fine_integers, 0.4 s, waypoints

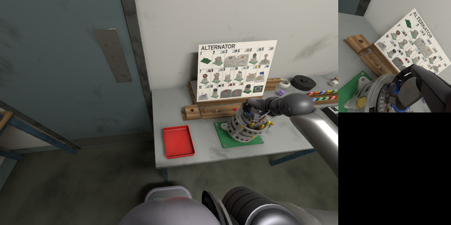R 399 -375 167, -1 0 -100, 100 -5 -1, 3, tips 15 28 91, 15 50 92, 5 37 55, -8 34 49. Base. Head -6 54. Camera 123 -9 613, 58 -6 -81, -10 -100 0
39859,-37523,16694,-22693,-21621,192,271,1469,2783,9060,1518,4957,9150,526,3671,5494,-837,3389,4915,0,0,0,-977,9489

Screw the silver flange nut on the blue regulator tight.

39859,-37523,16694,-18064,-25736,73,647,1478,2469,9044,1526,5273,9155,526,3671,5594,-837,3389,5015,-27,-83,-7,-967,9482
